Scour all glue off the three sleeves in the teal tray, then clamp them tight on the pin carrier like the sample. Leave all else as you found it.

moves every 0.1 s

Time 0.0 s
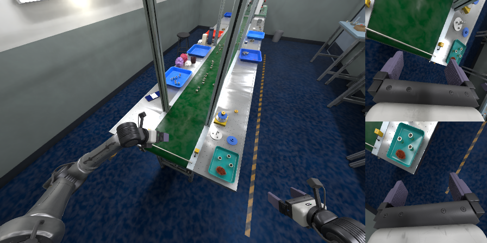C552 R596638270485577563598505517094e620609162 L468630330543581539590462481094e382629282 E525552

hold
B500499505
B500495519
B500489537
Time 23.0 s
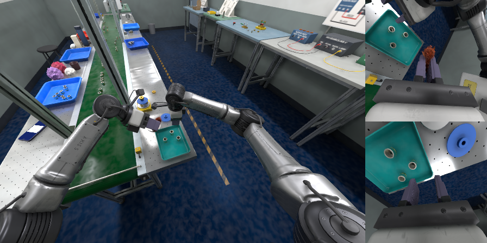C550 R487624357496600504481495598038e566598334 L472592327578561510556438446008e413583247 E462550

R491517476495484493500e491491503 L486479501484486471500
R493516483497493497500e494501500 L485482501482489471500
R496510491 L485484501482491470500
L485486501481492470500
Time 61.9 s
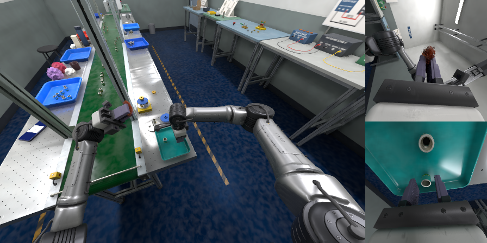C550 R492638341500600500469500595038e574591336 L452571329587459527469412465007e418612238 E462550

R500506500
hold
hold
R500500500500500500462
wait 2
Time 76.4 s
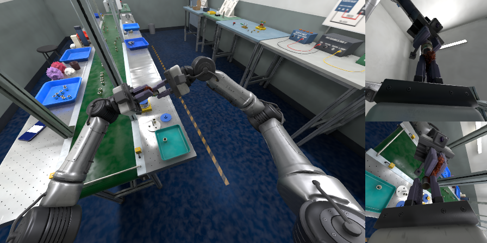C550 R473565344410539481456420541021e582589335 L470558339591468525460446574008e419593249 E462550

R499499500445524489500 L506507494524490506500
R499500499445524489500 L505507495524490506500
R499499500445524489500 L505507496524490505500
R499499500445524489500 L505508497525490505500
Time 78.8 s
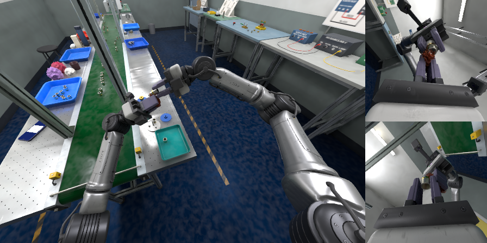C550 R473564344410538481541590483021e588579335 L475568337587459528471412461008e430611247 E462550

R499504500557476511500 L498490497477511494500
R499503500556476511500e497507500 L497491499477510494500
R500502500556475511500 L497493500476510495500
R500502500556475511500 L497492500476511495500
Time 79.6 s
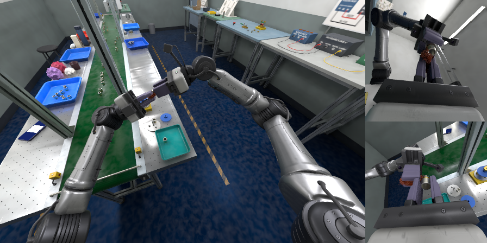C550 R473564345409538482482504598021e584585335 L472561337590465527457417536008e420601247 E462550

R499502499556475511500 L498495505476510495500
R498502499556475511500 L497495506476510495500
R498502498556475511500e495504500 L497495506476510495500
R499501498556475511500 L498496506476510495500
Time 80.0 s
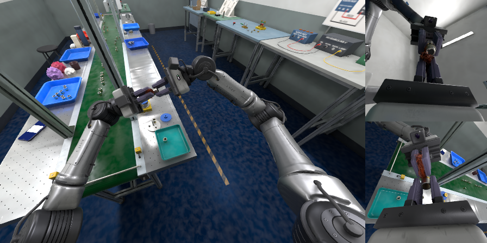C550 R473564345410539482458431559021e582588335 L471559338591468526459440568008e418594248 E462550

R499502498556475512500 L499497507476510494500
R499502498556475512500 L499498508476511494500
R499501498555475511500 L498498508477511495500
R499501497556475511500 L499498509477510495500
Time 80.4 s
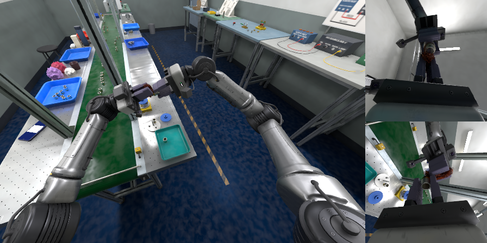C550 R473565345410539481465409477021e581591334 L470557341592469522469470590008e420587251 E462550

R499500499553477511500 L500500508477509495500
R499500499534485507500 L500501505485506497500
R499500499513494503500
hold
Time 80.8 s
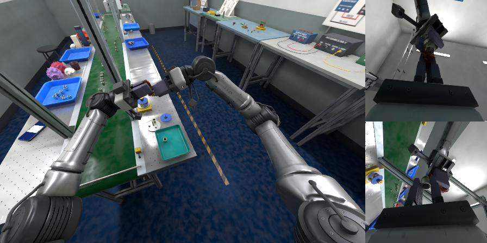C550 R473565345410539482484430430021e579593334 L469557343593469520476492597008e422583253 E462550

hold
R499501498478509495500 L502503498510495502500
R499501498456518491500 L503503495520491504500
R500500499446523489500 L504504493525489505500
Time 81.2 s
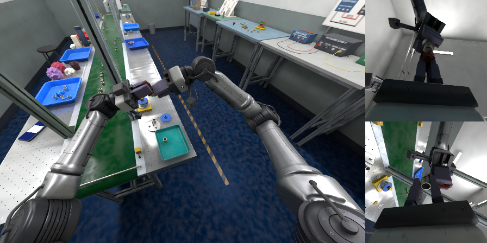C550 R473565344410539481472414457021e580592334 L469557342592469522471479593008e420586251 E462550

R500500500445524488500 L504505493525490506500
R499499501445524488500 L504506494524490506500
R499499501444524489500 L504506494524490505500
R499499500444525489500e506491501 L505507494525490505500
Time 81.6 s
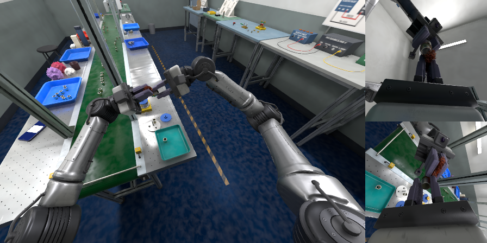C550 R473565344410539480456420540021e582590334 L470558340591467526460446574008e419592249 E462550

R499499501444525488500 L507507493525490506500
R500499501445524488500 L506507495525490506500
R499499501446524489500 L506508496524490506500
R499499500445525489500 L506509497524490505500
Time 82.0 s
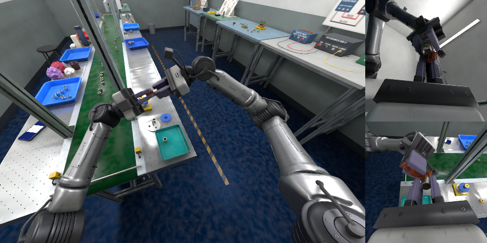C550 R473565344410540481473484595021e584586335 L472560337590465527456421544008e419599247 E462550

R499499499445525489500 L506510497524490505500
R499498500445525489500 L507510497525490506500
R498498501445525489500 L508510498525490506500
R499499500444524489500 L505510501524490506500
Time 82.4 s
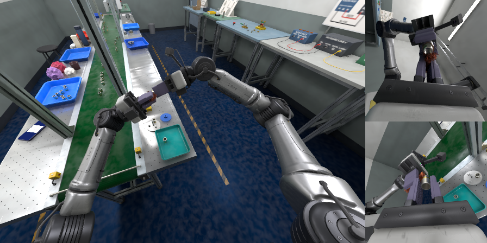C550 R473565344410539482510560579021e586583335 L473563336588462528459409507008e423605246 E462550

R499499499445523489500 L505509501524490506500
R499498499445524489500e505489500 L506510502524490506500
R498497499444525489500 L506512502524490506500e518513503
R499498499444524489500 L505510503525489506500
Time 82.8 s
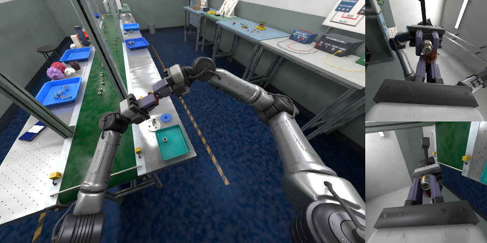C550 R473565344410539482539592505021e588579335 L474566337587459527467411469008e429610247 E462550

R499499499445523489500 L504510504524489506500
R498499499445523489500 L504508505524489506500
R498498499444524489500 L504510506524490506500
R498497498444524489500 L504511507524490506500
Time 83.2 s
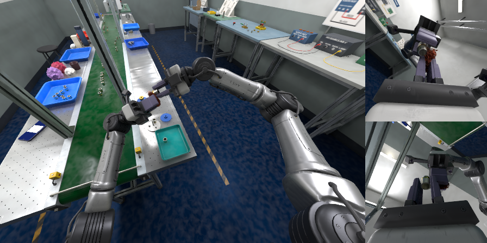C550 R473565345410540482540556427021e589576335 L475568338586455525480426435008e435613248 E462550

R498497497448522490500 L505511507522490506500
R499500498469513491500 L505510501514493503500
R499500498494503491500 L506511495
R498500498513494486500 L508508491501499501500
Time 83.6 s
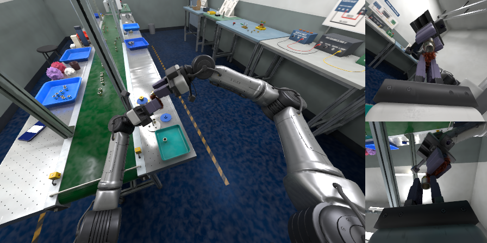C550 R473564344412543482526513404021e588572335 L477572338586454524491441420008e438615248 E462550

R498500499523488479500e476474506 L509501490e500507496
R498498500527483474500 L509497491e500508494
R499497501527481471500 L510495492
R499499500524479472500 L515490495
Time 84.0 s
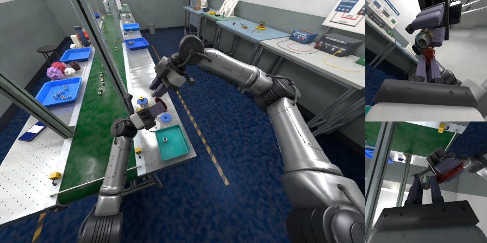C550 R472564344436576486554530421021e576561338 L481572334586455524492441420007e438619246 E462550

R499499499520480474500 L519484497
R499500500514484480500 L518484499
R500499500509489486500 L513489500
R500500500504494493500 L507494500
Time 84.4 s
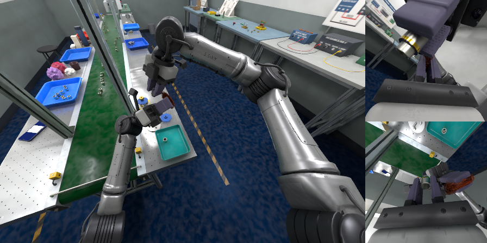C550 R472564344464593493578525443021e563553338 L488566334586455524491441420007e440618247 E462550

hold
hold
hold
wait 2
R500500500508478501500
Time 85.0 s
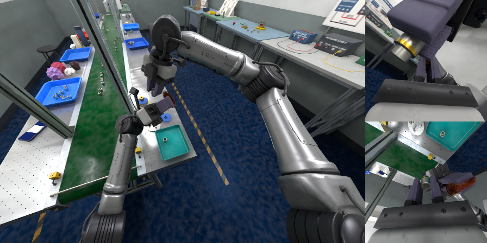C550 R472564344466594493580524445021e562552338 L488565334586455524491441420007e440618248 E462550

R500500500516456503500
R500500500519447504500
R500500500519447504500
R500500500519446504500e499502500
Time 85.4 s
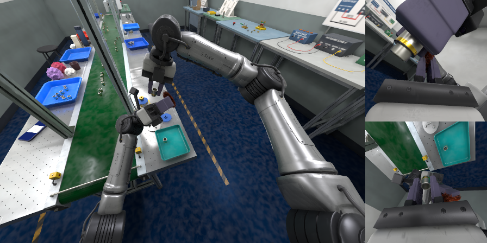C550 R472564344467594493593534515021e561554338 L488565334586455524491441420007e440618248 E462550

R500500500519446504500
R500500500519446504500
R500500500519446504500
R500500500519446504500
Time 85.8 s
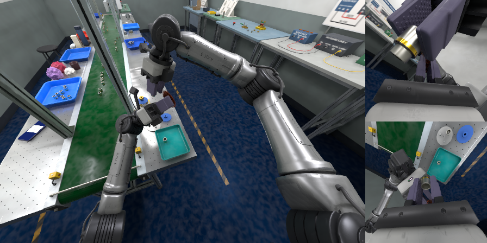C550 R472564344467594493550524583021e561555338 L488565334586455524491441420007e440618248 E462550

R500500500518449504500
R500500500512467503500
hold
hold
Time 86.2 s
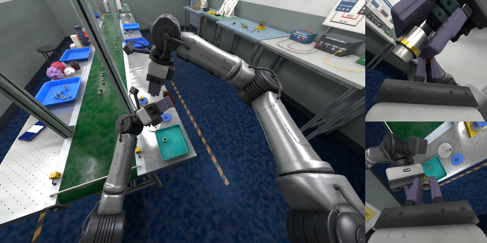C550 R472564344466594493504508600021e560556339 L488565334586455524491441420007e440618248 E462550

R500500500500500500500
R500500500501496500500
R500500500508478502500
R500500500515458503500
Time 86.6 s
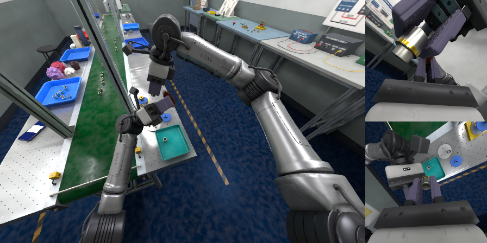C550 R472564344466594493491504600021e560557339 L488565334586455524491441420007e440618248 E462550

R500500500518448504500
R500500500519446504500e500500500
R500500500519446504500
R500499500519446504500
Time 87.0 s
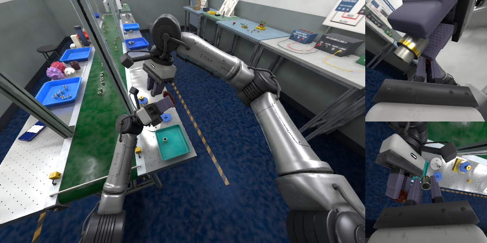C550 R472564344466594493425478563021e560557339 L488565334586455524491441420007e440618248 E462550

R500501500519446504500
R500500500519446504500
R500500500519446504500
R500500500518450504500
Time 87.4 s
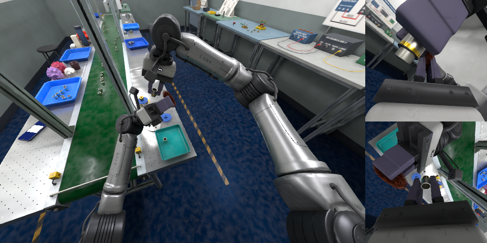C550 R472564344467594493407466485021e559559339 L488565334586455524491441420007e440618248 E462550

R500500500512468503500
R500500500505487501500
hold
hold
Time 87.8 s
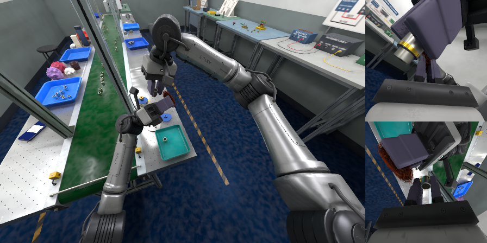C550 R472564344467594493417467456021e558560339 L488565334586455524491441420007e440618248 E462550

hold
hold
hold
R500499500
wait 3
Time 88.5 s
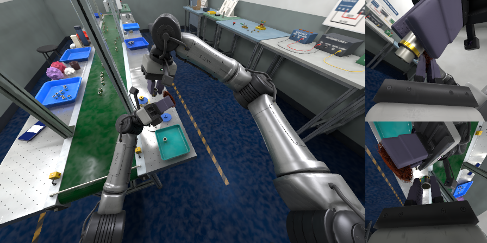C550 R472563344467594493417467456021e558560339 L488565334586455524491441420007e440618248 E462550

R506498502498508498500 L490504498
R512498504495518497500 L480508496499501500500
R510506506493528496500 L467511494496502499500
R504517507492535495500 L459511493493503498500
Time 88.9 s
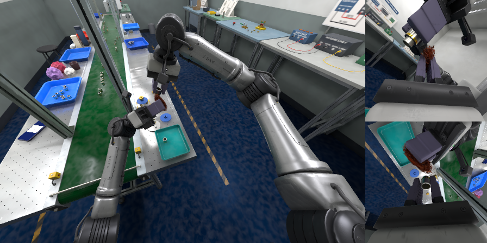C550 R475565346469595496406469485021e561559339 L478568332586455524489438422007e436619245 E462550

R496527508492539495500 L452508492487506497500
R492533509493542496500 L449503492481509496500
R490536509494543496500 L449500493478510496500
R490537508494543496500 L451500494478509496500
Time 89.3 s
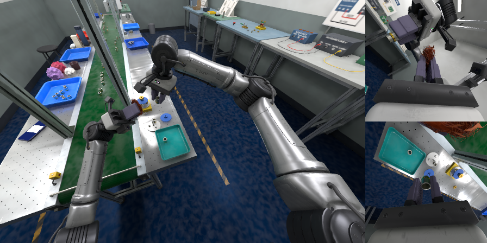C550 R472579349475597503414476545021e560564339 L457570329587457526477420444007e424616240 E462550

R490537508493542496500 L458501495481508496500
R491537509493543496500e489509499 L465501496485507496500
R491536509493543496500 L477500497490505497500
R491536508493543496500 L486500498493503499500
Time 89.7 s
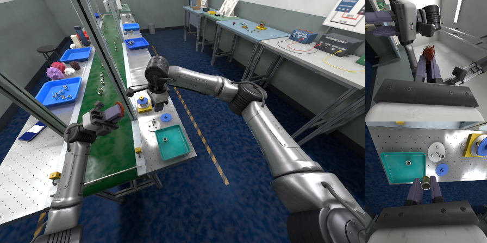C550 R468595353484599505456488589021e555568339 L444570327587458526469412463007e416612237 E462550

R491537508493543495500 L493501499
R490536507493543495500 L497500500499500500500
R490535507494543496500
R491535508495542496500
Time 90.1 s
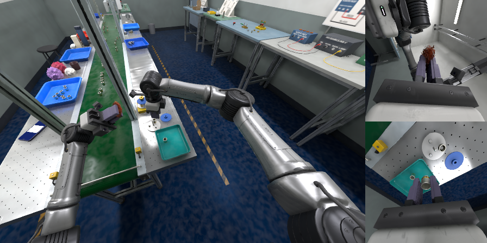C550 R464610356493600503516499599021e547575338 L443570327587459527469412465007e415611237 E462550

R491534508496541496500
R491529508497537496500
R492522507498530497500
R494515506499522498500
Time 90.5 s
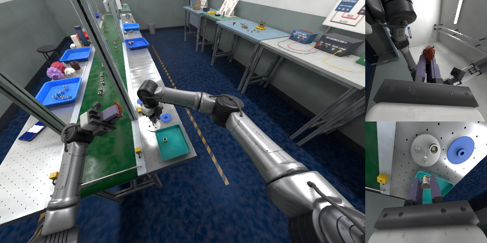C550 R461621359499600500561501579021e540580336 L443570327587459527469412465007e415611237 E462550

R497508504500512499500
L501500500
hold
hold
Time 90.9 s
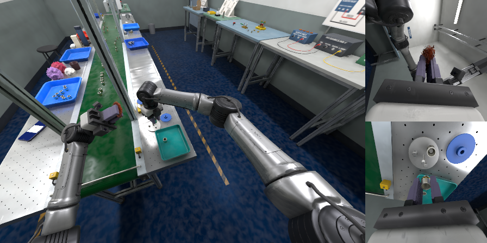C550 R460623360500600500566500575021e538581335 L443570327587459527469412465007e415611237 E462550

R498508502
R496516505499500499500
R496522504
R496521502
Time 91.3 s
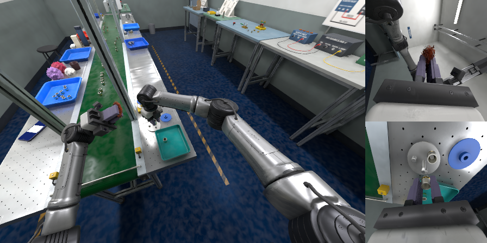C550 R459629361501600499566500575021e536583334 L443570327587459527469412465007e415611237 E462550

R499517501500500500500
R500511501
R500509500
R499509500
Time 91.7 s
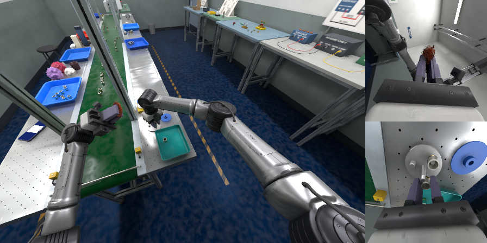C550 R459634362501600499566500575021e535586333 L443570327587459527469412465007e415611237 E462550

R500509500
R500507500
R500504500
hold
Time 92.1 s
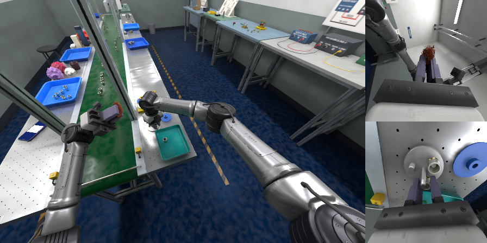C550 R459637362501600499566500575021e534587333 L443570327587459527469412465007e415611237 E462550

R500500500
hold
R500500500500500500510
hold
R500500500
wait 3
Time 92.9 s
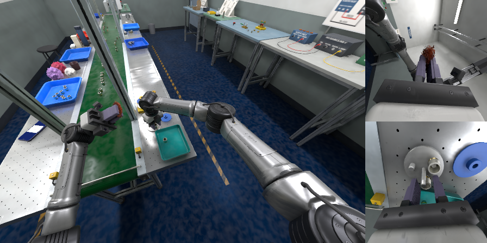C550 R459637362501600499566500575031e535587333 L443570327587459527469412465007e415611237 E462550

R500498500
R500487500
R501475499500500500507
R506465493
